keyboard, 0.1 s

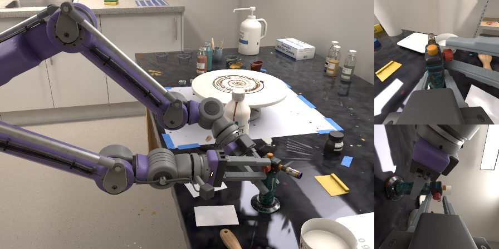R 181 479 675, 98 11 15, 12 -99 -9, 31. L 206 544 698, 60 53 -60, -71 0 -71, 36. Camera 607, 0 47 88, 100 -1 0

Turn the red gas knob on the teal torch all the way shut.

L> x10
